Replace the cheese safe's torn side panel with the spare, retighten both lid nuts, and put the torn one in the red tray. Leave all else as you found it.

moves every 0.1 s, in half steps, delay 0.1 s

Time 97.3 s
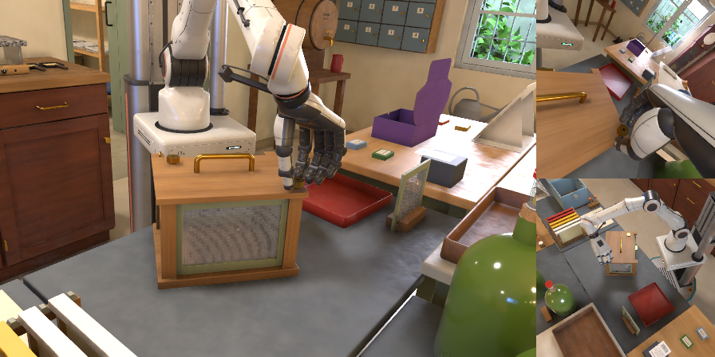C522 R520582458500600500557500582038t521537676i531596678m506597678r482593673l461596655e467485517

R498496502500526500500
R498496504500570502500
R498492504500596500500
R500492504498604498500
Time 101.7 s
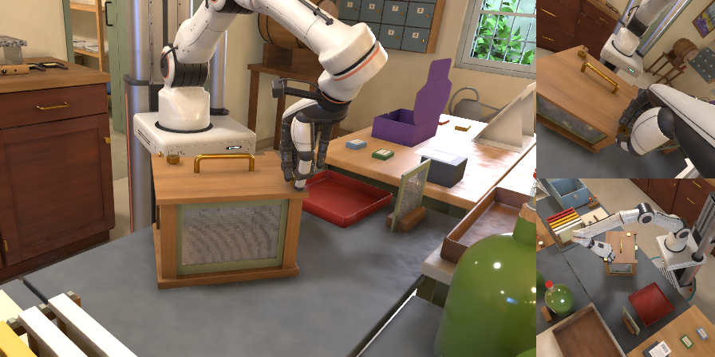C522 R520582457499600500474500596021t521545677i530587678m506588678r482588673l461591655e481497511

R500498502500478498500t501515495
R502498502500440498500t501515496i500494499m500496499l500499500
R504500504498410500500t501513496
R504500504498398500500r500499500
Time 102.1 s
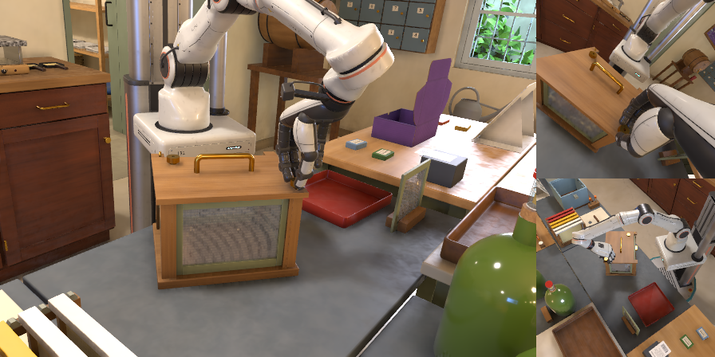C522 R520582456501600500454500589018t523548675i530586676m506589677r482586673l461589655e483498513

R502500504500394502500t499514496m500496499l500499500
R502500504500396502500t498514496
R502500506498394502500t497514496
R499500508498394500500
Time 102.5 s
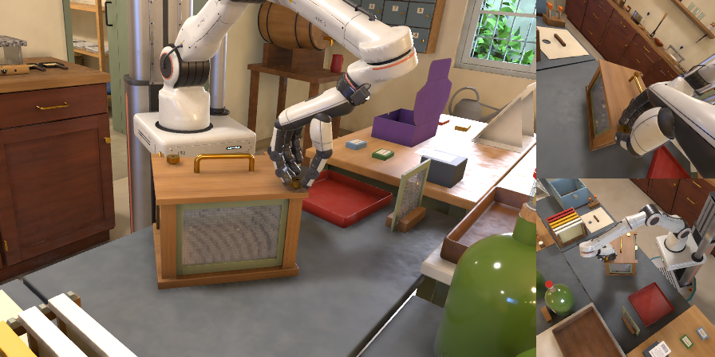C522 R522582456501600500405501530017t524548675i530586677m505587677r482585673l461587655e487490524

R497500508498394500500
R495500508498396500500
R495498508498394500500
R494500506498398500500
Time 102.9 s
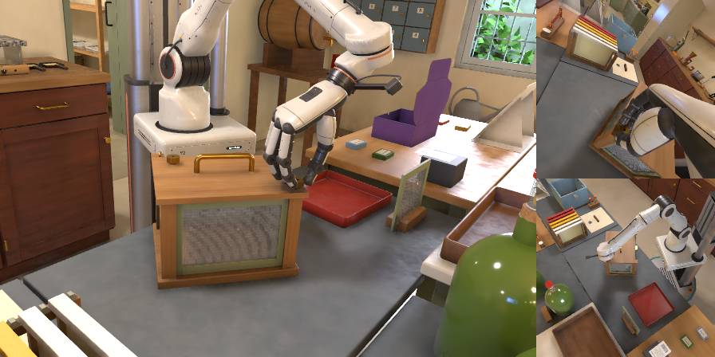C522 R523582456501600500412501452017t524548676i530586677m505587677r482585673l461587655e479475540

R492500505498400500500
R492498505498404500500t496514496m501497499
R490498505500408498500
R490498503500420498500
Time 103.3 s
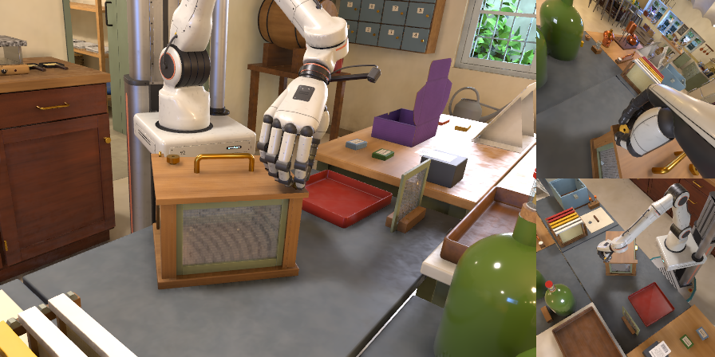C522 R523582458499600500470500405017t524548676i530586677m505587677r482585673l461587655e465466552

R490500503498432498500
R490500503498444498500t495514495m500496498
R490500501500454498500
R492500499500462498500
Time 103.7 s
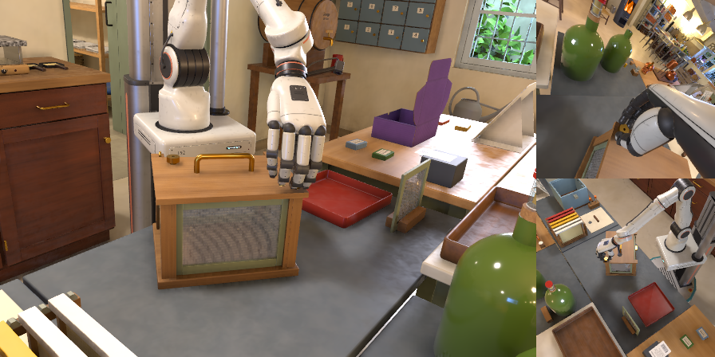C522 R523582459499600500523500403017t524549676i530587677m506588677r482585673l461587655e456463557

R492498499500468498500t495512496i499493498m501494498
R492498499500472498500
R492498497500474498500
R492498497500476498500
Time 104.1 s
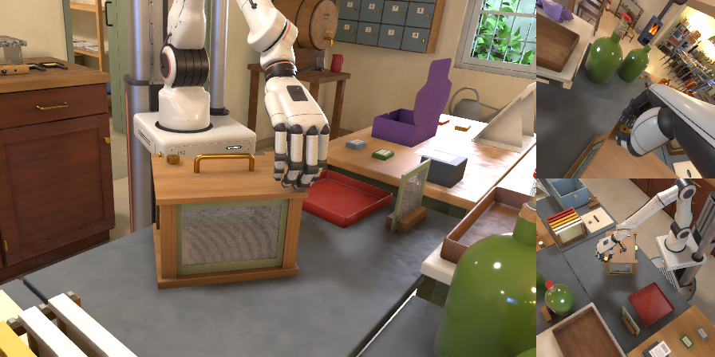C522 R523582459499600500547500412017t523549675i530587677m506589677r482585673l461587655e454463557

R494498498500476498500
R494496498500476498500
R494496498500474498500
R494496498500470498500
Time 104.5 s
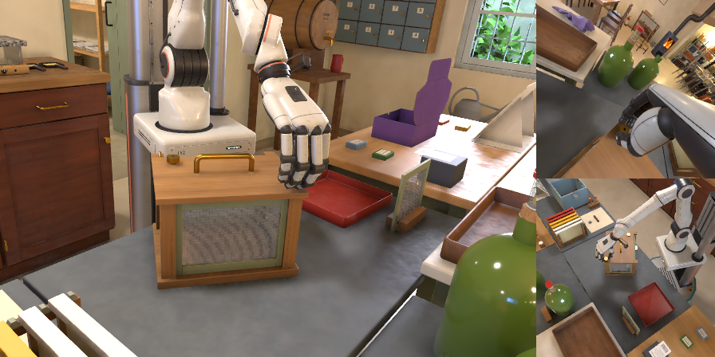C522 R522582459499600500563500422018t523549675i530587677m506589677r482585673l461587655e453463556

R494496498500464498500
R494494498500460498500
R496494498500452498500
R496494496500444498500
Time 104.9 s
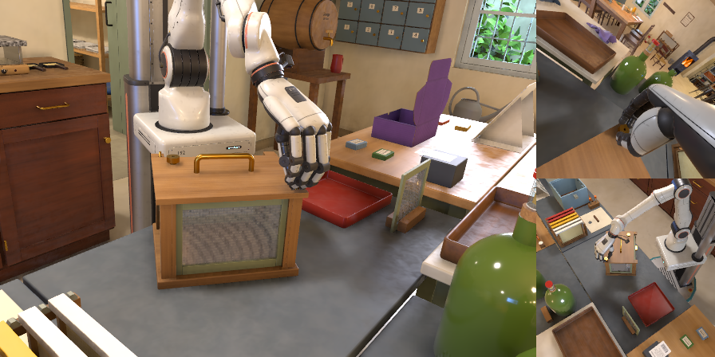C522 R522582459499600500581501441018t522549675i530587677m506589678r482585673l461587655e453464553

R494492496500434498500
R496492496500424498500
R496492496500412496500t497513496m500491497r500499500l500499500
R496490496500404496500
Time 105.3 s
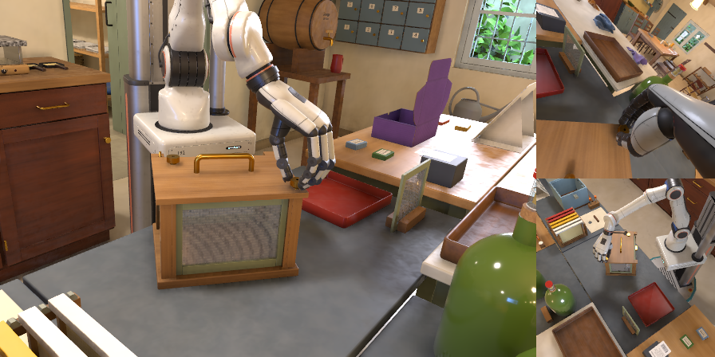C522 R521582459499600499599501486018t521549675i530586677m506589678r482585673l461587655e455467542

R498492496502400498500
R498492496502400500500t498515496r500499500l500499500
R498494496502426500500
R500496498504468500500
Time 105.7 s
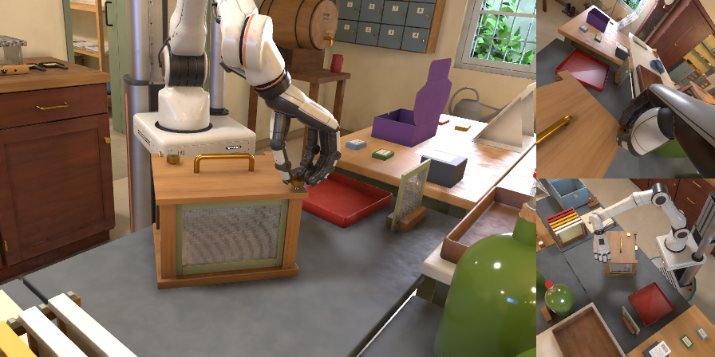C522 R520581458500600498582501557017t520548676i530585677m506589678r482584673l461586655e461477525

hold
hold
hold
R500492502t500515495m501491496
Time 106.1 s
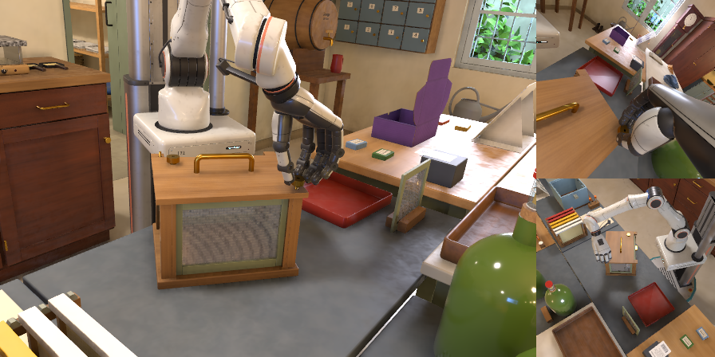C522 R520581458500600500573500568017t520548676i530585677m506589678r482583673l461586655e464481521

R500484502500502500500
R500470502500510500500
R500460502500522500500
R498458502500544500500t500509498i500498500m500492497
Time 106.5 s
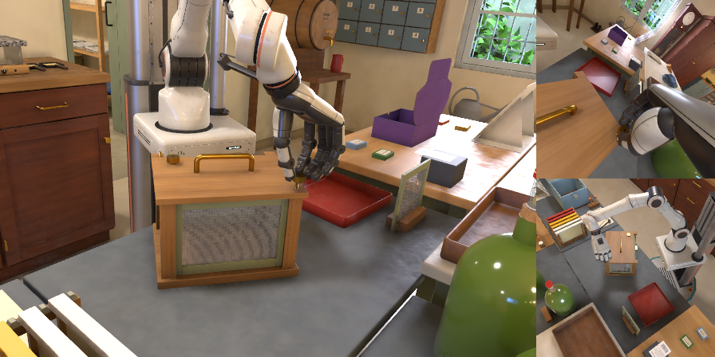C522 R520578458500600500575500566017t520549676i530585677m506589678r482583673l461586655e463479522

R496462504500566500500t501511497i500497500
R491474511500578500500t501513496i499496499m500491496
R489486519498584500500t501516495i499495498
R486492523498584500500t501515495
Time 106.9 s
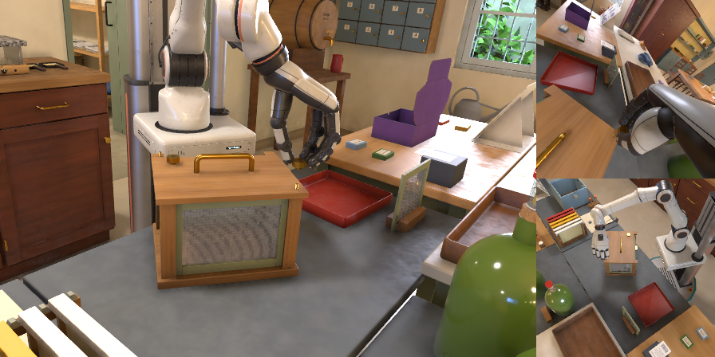C522 R520571459499600501596501527017t521548676i530585678m506589678r482583673l461586655e457471535

R484494525498580500500t501516495i500494498m501490496r500499500l500499500
R484498525498572500500i500494499
R486498523496564500500
R491498521496554502500
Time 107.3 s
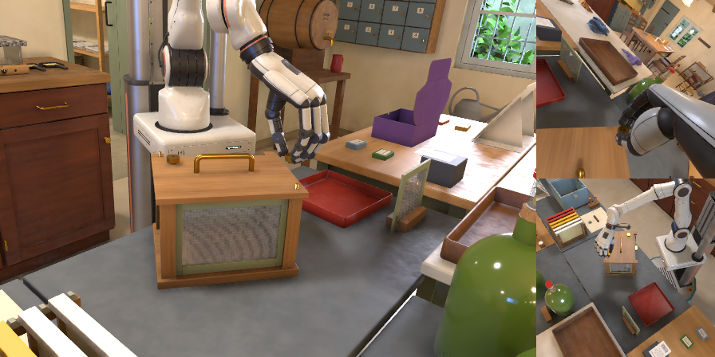C522 R517570464500600502594501467017t522549676i530585677m506588677r482583673l461585655e450463556

R491500519498548502500
R491500515500542502500t501506499i500496499m500500502r500503500l500503500
R491500513500540502500t499486505i500504502m499507504
R493500512498536502500m499505504l500503500
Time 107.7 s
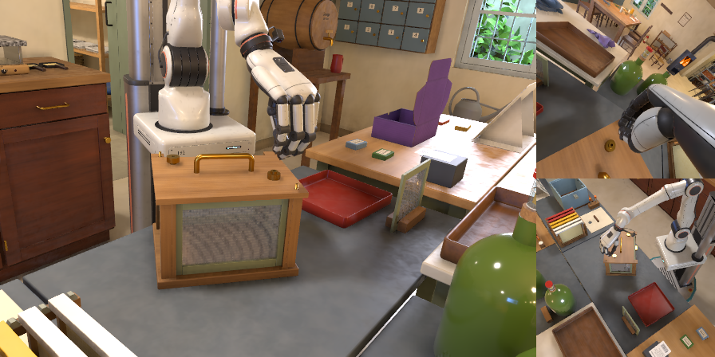C522 R515570468500600501575500433000t522563672i530580676m506579674r482583673l461585655e446461568

R493500514498532502500
R493500512500528504500t500496501
R496500506500516502500i500501500
hold
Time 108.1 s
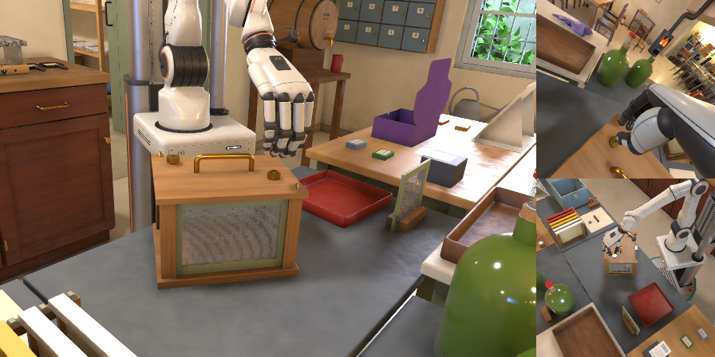C522 R514570470501600501555500417014t521549677i530584678m505584678r482585673l461588655e443461573

hold
R498498500500500500500
Rt500494501i500508502m500497497r500499499
Rt500476504i498528505m501483481r501489492l502495498
Rt500454502i495547502m503475455r503472466l508476483
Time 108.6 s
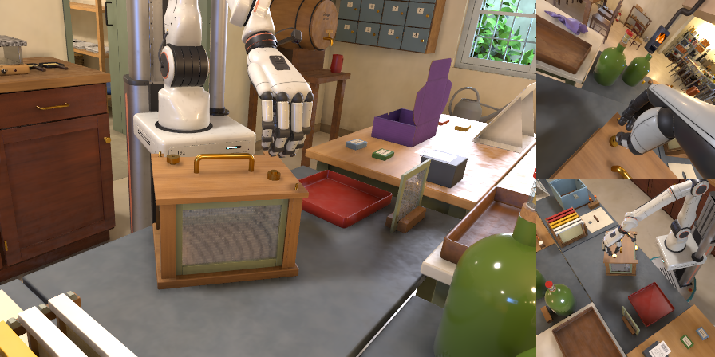C522 R514570470501600500554500416016t521548677i530586679m505584678r482585673l461588655e443461573

Rt501449498i494546497m503484442r504472441l511466458
R500500502t501464496i494535493m502496455r502489439l506477443
Rt500479496m500501477r500501460l502492454
Rr500502488
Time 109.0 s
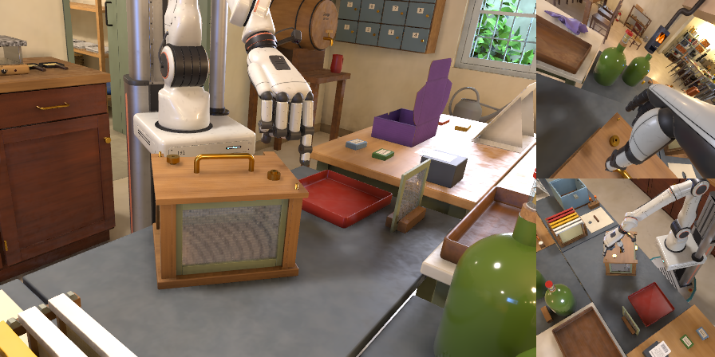C522 R514570470501600500554500416086t522493678i523641679m509561616r486554612l471554611e443461573

Rt500496499m500501495r500499495l500501490
Rt500503501i500498501r500500497l500501495
R498498500t500509501i500493502r500501496
Rt500513501i500489502
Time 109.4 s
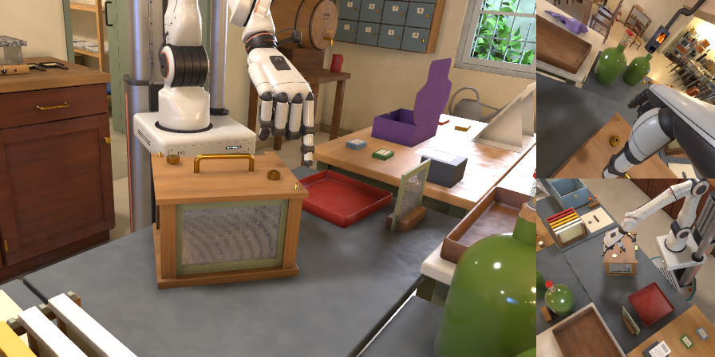C522 R514570470501600500554500416098t521485676i522648676m509562606r486556596l470555586e443461573

Rt500512500i499488501
Ri499488500
Ri500490499
Ri500490500
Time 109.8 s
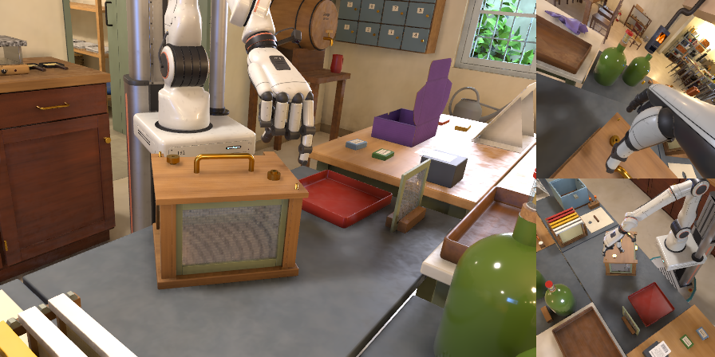C522 R514570470501600500554500416076t521500679i521633678m509562606r486557594l470555585e443461573

Rt500501498i500489500
Rt500507500i500487500
Rt500512500i500489500
Rt500512500i500488500
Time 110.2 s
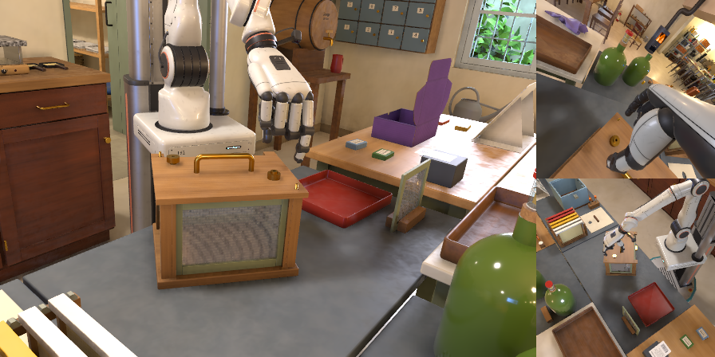C522 R514570470501600500554500416065t521504677i521618678m509562606r486557594l470555585e443461573

Rt500511500i500488500
Rt500511500i500489500
Rt500511500i500494500
Rt500510500i500497500
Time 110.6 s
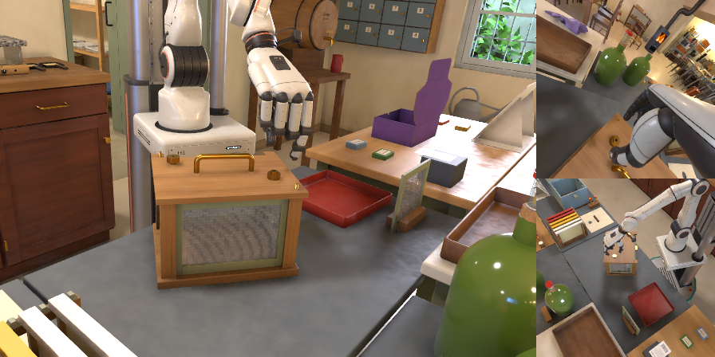C522 R514570470501600500554500416043t521518677i521603678m509562605r486557594l470555585e443461573

Rt500511500
Rt500502499i500495499m500500499r500500499l500500499
Rt500501500i500499500m500500501r499500500
Rt500501500i500499500m500500501r499500500
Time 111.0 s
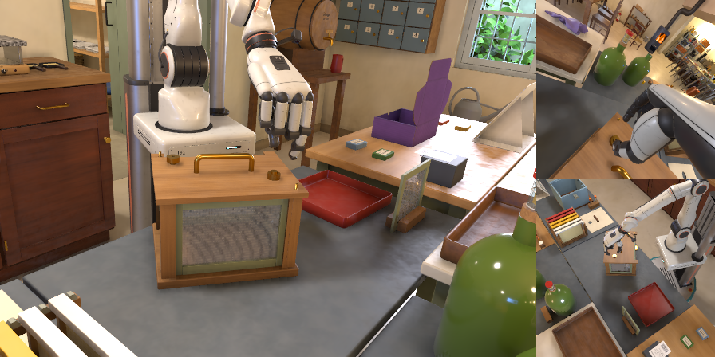C522 R514570470501600500554500416029t521530676i522599678m509562605r486557594l470555584e443461573

Rt501509499i501493499m500500498r500500498l500501499
R500496500498500502500t500501500i499501500m500501500r501500500l501500500
R500494502498500506500t500501500i499502500m500500501r500500501
R500494504495500510500r500500501
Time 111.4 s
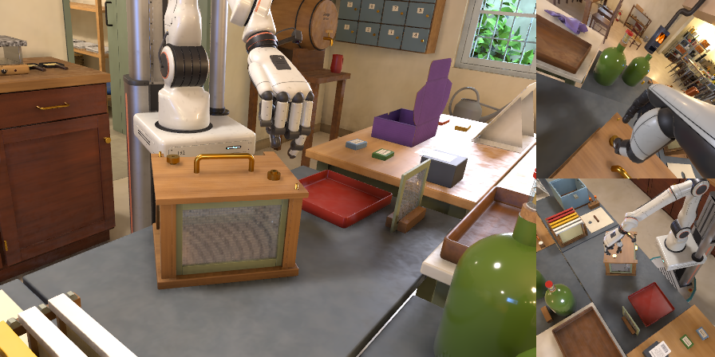C522 R514569470499600500554500416025t522533676i522598678m509562605r486557593l470556584e443461573

R498496504491500513500
R500496504489500517500
R500498504489500521500
R500500504487500521500
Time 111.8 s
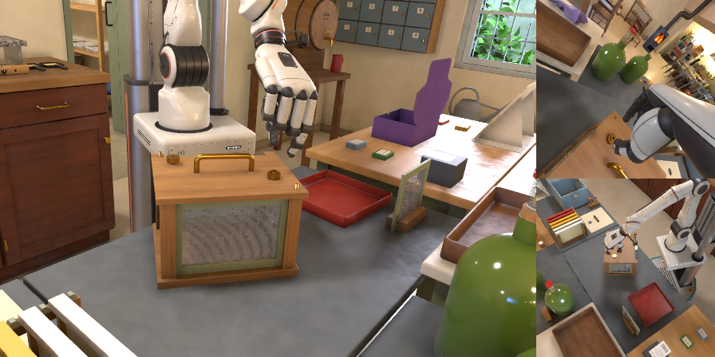C522 R514569470489599493554500416026t522533676i521600678m509562606r486557594l470555584e443461574

R500502504487500521500
R500504504486500523500
R500504502486500523500
R500506504486500523500
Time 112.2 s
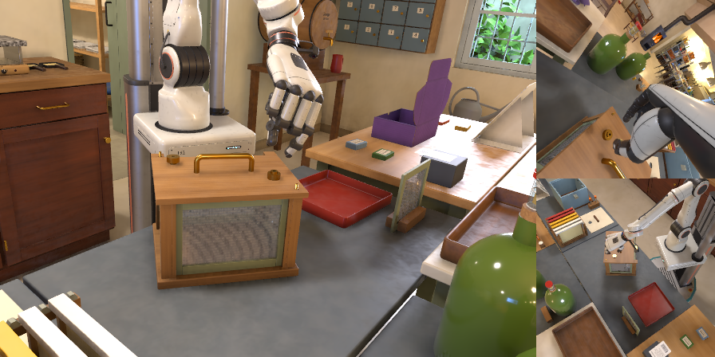C522 R513569470473595483553500415026t522533676i521600678m509562606r486557594l470555584e444461572

R500506504487500521500
R500506504489500521500
R500508504488500523500
R502508502486500523500
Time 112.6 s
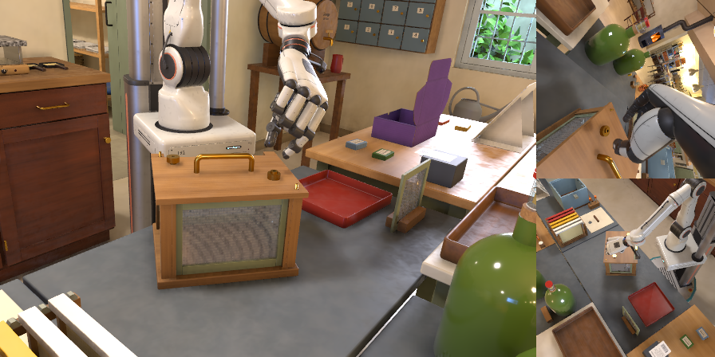C522 R513570471458587475553500415026t522533676i521600678m509562606r486557594l470555584e448461569

R502508502486500523500
R500506504489500521500
R500508504489500521500
R500508504487500521500
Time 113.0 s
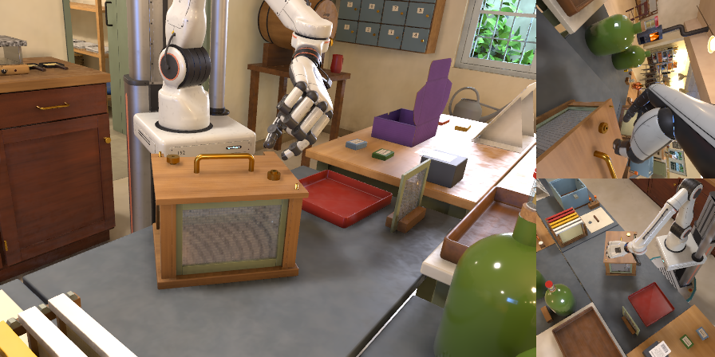C522 R512571471445576466552500415026t522533676i521600678m509562606r486557594l470555584e454462565

R500508504486498523500
R500508504486500523500
R498510502489500521500
R500510502489500521500
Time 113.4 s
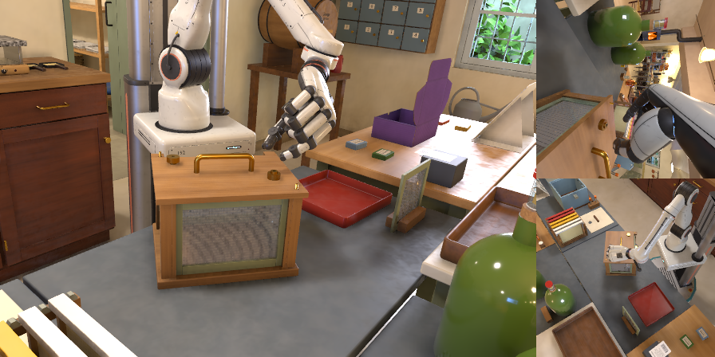C522 R512572471434562459552500415026t522533676i521600678m509562606r486557594l470555584e463464562

R500508502486500523500
R500510502486500523500
R498510502486500523500
R498510502486500523500
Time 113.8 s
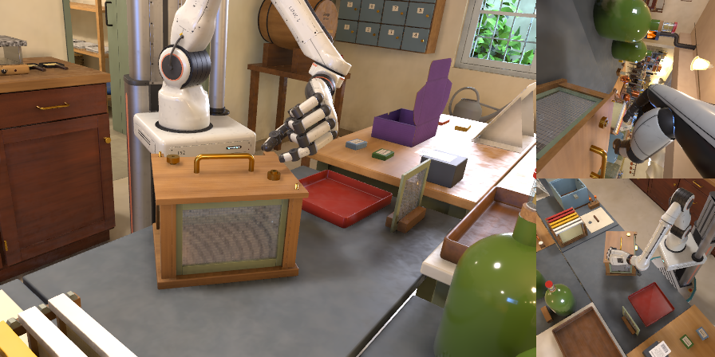C522 R512573471425547454552500415026t522533676i521600678m509562606r486557594l470555584e473467559

R498510502489500521500
R498510502489502521500
R498510502487502521500
R498510502487500521500
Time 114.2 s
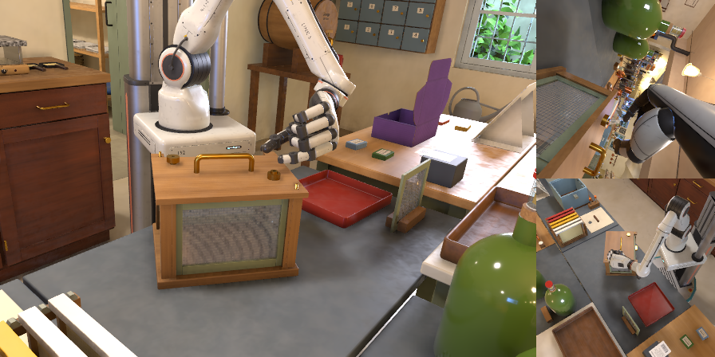C522 R512575471418529451552500414026t522533676i521600678m509562606r486557594l470555584e483472556

R498508502491500517500
R496506502493500514500
R496502500
R496502500
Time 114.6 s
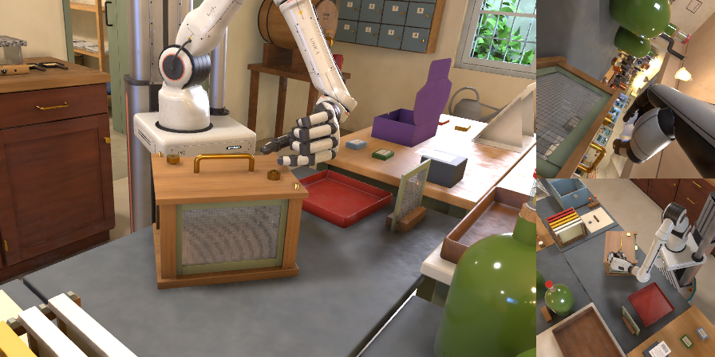C522 R512576471416516449552500414026t522533676i521600678m509562606r486557594l470555584e491477554

R496500500500500502500
hold
hold
R498498500
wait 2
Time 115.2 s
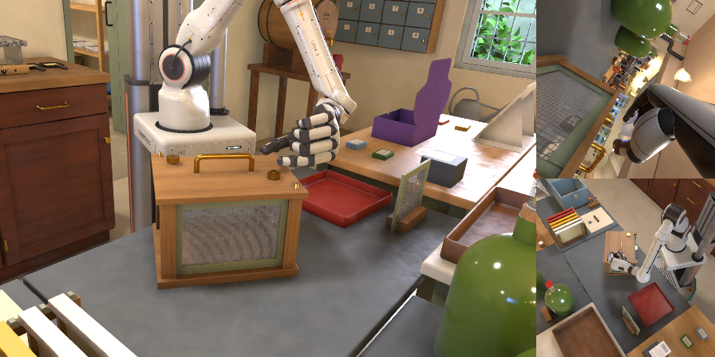C522 R512576471415515449552500414026t522533676i521600678m509562606r486557594l470555584e492478553

R496498498
hold
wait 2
R498506502
R500514502
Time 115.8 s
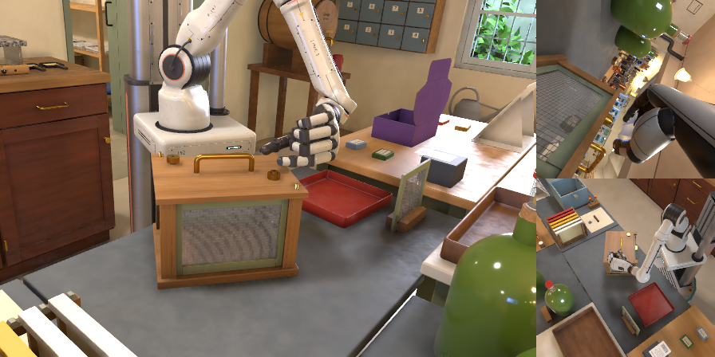C522 R512576471415515449552500414026t522533676i521600678m509562606r486557594l470555584e492478553

R502522500
R502526500
R502528500
R500526500
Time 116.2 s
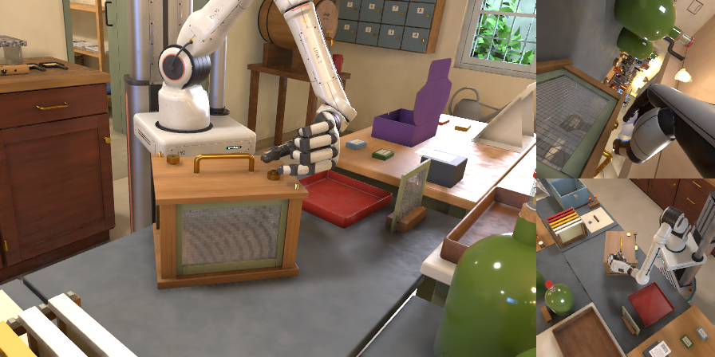C522 R513581471415515449552500414026t522533676i521600678m509562606r486557594l470555584e495481552

R498520500
R496516500
R496512500500500498500
R498508502
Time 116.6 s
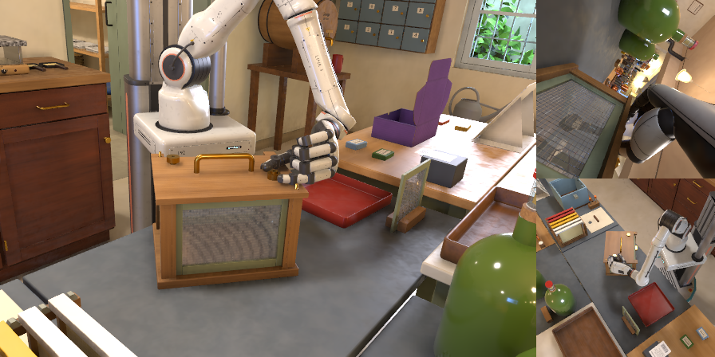C522 R513586471415515449552500414026t522533676i521600678m509562606r486557594l470555584e499484551

hold
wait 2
Rt501505500i501495500
Rt501511500i501489500
Rt501512500i501488500
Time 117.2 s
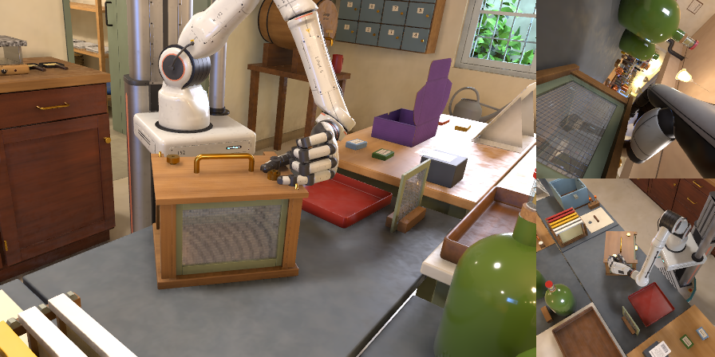C522 R513587471415516449552500414026t520534676i521600678m509562606r486557594l470555584e499484550

Rt501503500i501495499m500500499
Rt502510498i502488497m500500496r500501496l500501497
Rt503516496i503482495m500499495r500500496l501500496
R496500500t503517496m500500495r500500496l501501496
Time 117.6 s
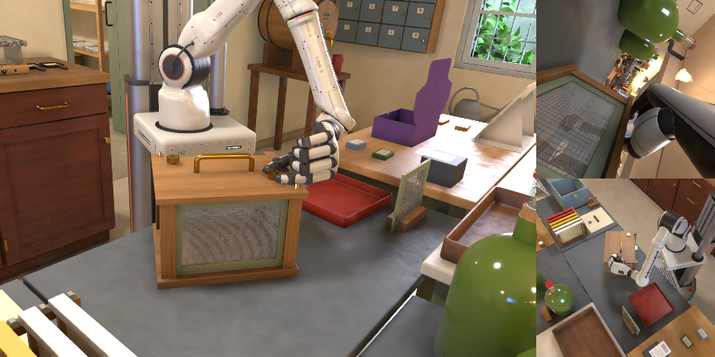C522 R513586471415516449552500414012t520543676i522591678m509562605r486557593l470556584e499484550

R496494500t502515496m500500495r500500496l501501496
R496484502i502485496m500500495r500500496
R496472502t502515496m500500496r500501496l500501497
R498460500t501510497i501490497m500500496r500501496l500501497
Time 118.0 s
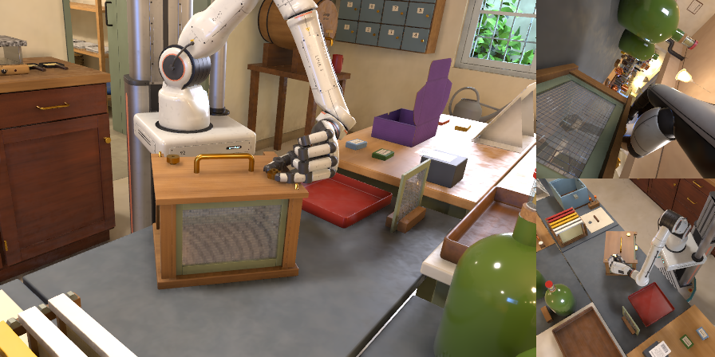C522 R513585471415516449552500414008t521545676i522588677m509562598r486557587l470557578e498483551

R498450500t501506499i501495499m500500496r499501496l500501497
R498452500t501508498i501493498m500500496r499501496l500501497
R498464502t501510497i501491497m500501496l500501497
R498478500t501512497i501489497r500502498
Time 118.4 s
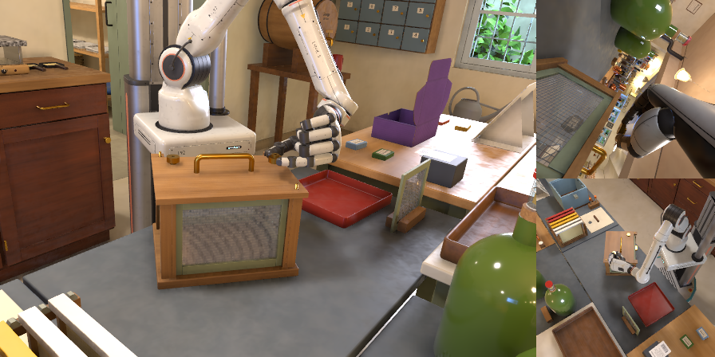C522 R513576471416516449552500415009t521544676i522588678m510562593r486558582l470558574e492478553

R498490500t501514496i502487496m500502498r500502498l500501499
Rt501515496i502486496
Rt501516495i502485495r499502499
hold
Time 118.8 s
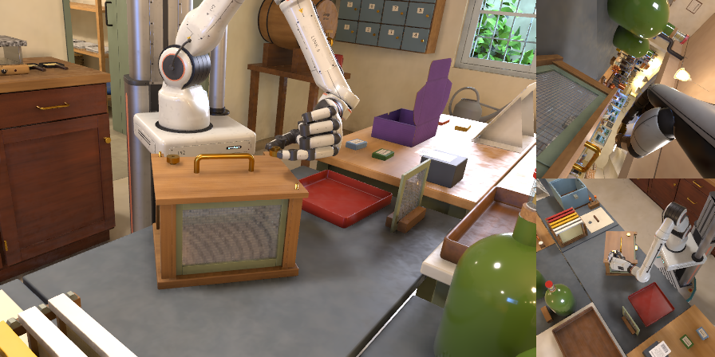C522 R513573471415516449552500414010t521545676i522588677m510564590r486560580l469560572e491477554

R498496500
R496490502500500502500
R496482502504502506500
R496474502509502515500
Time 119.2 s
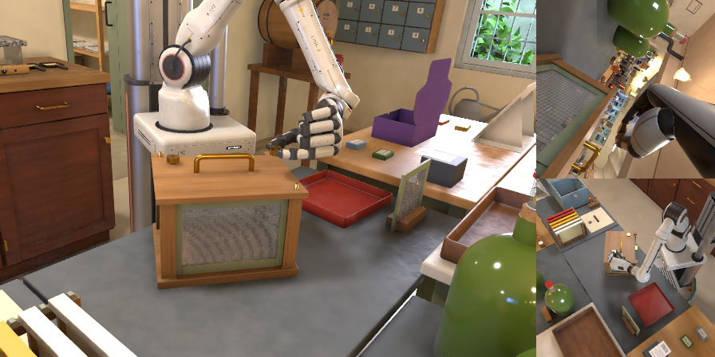C522 R513572471415515449552500414009t521545676i522588677m510564589r485561580l469560572e490477554

R496468504514502525500
R496466506522502535500
R493468510525502542500
R491470511525502544500
